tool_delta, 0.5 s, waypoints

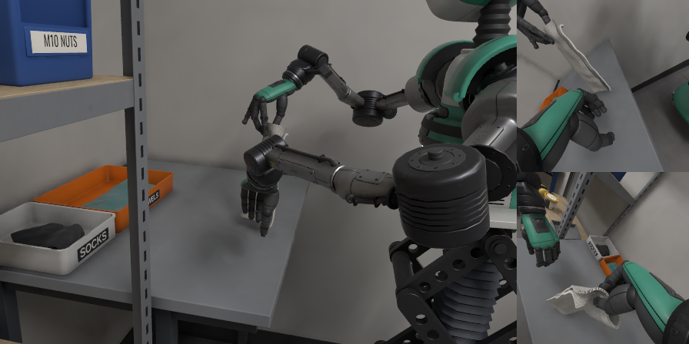R 31 208 1042, -11 99 -3, -91 -11 -40, 2, tips 16 32 126, 20 50 125, 4 48 125, -12 47 121, -28 90 109. L 32 369 833, -4 99 10, 0 10 -100, 41, tips 15 -19 125, 21 -75 125, 4 -75 126, -13 -75 122, -28 -77 109. Base. Camera 470, 2 29 96, 100 -5 0

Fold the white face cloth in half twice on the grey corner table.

R523517475506504457498t501519494i500490496m500498499r500500500l500500500 L500500500500500500501t500501499i500500500m501500499l500500500 B500500500
